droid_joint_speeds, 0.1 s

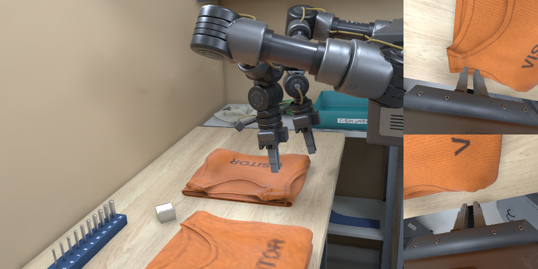R joints 103 -5 -107 114 -64 18 17, 325 9 991, -23 -4 -97, 20 -98 -1, 13. L joints 111 25 -121 133 -59 6 24, 371 185 993, -10 -2 -99, 19 -98 0, 13. Torso joints 788. Base. Camera -75 1183 1470, 54 -78 -32, -84 -54 -8

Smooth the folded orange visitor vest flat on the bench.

[0.05, 0.08, -0.01, 0.02, -0.03, -0.01, -0.07, 0.87, 0.04, -0.07, 0.06, -0.10, -0.01, 0.12, 0.00, 0.87, 0.000, 0.000, 0.000, 0.00]
